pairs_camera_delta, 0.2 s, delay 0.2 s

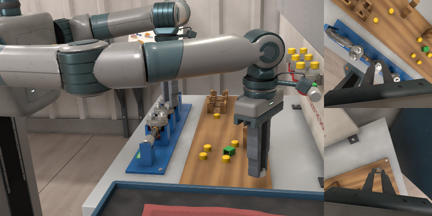R 207 129 799, 6 94 33, -65 28 -71, 23. L 25 -20 1131, 6 94 33, 58 23 -78, 23. Camera 447, -6 -94 -33

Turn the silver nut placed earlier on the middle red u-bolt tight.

R: position x=+0 y=+0 z=+0 grip=-22 | L: position x=+0 y=+2 z=-5 rotation rx=+3.6 ry=+54.8 rz=+18.9 grip=-23
